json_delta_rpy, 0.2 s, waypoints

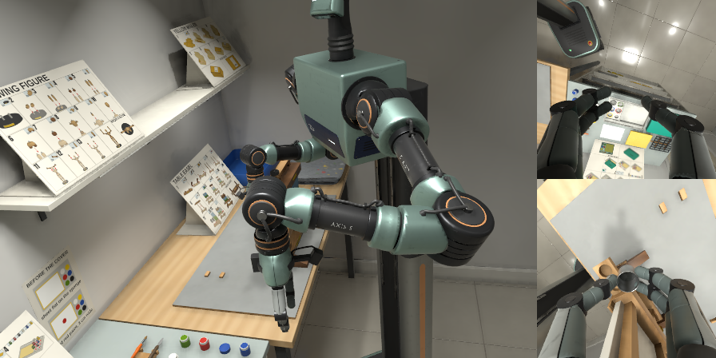R 285 -258 213, 7 8 -99, 44 -90 -4, 21, tips 0 -19 145, 12 19 146, -12 18 146. L 409 434 417, 0 1 -100, 35 94 1, 41, tips 0 29 145, 12 -29 147, -12 -28 146. Base. Camera 545 1058 992, -21 -88 -42, -94 29 -15

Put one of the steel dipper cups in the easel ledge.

{"right": {"position": {"x": -22.6, "y": 32.6, "z": -21.6}, "rotation": {"roll": -1.4, "pitch": -0.8, "yaw": -1.0}, "grip": 0.05, "thumb": {"thumb_x": 0.0, "thumb_y": 9.9, "thumb_z": -3.3}, "index": {"index_x": 0.0, "index_y": -7.0, "index_z": -2.0}, "middle": {"middle_x": 0.0, "middle_y": -7.9, "middle_z": -2.8}}, "left": {"position": {"x": 0.1, "y": 0.0, "z": -0.2}, "rotation": {"roll": 0.0, "pitch": 0.1, "yaw": 0.0}, "grip": 0.33, "thumb": {"thumb_x": 0.0, "thumb_y": 0.1, "thumb_z": -0.1}, "index": {"index_x": 0.0, "index_y": -0.3, "index_z": -0.3}, "middle": {"middle_x": 0.0, "middle_y": -0.1, "middle_z": -0.1}}}
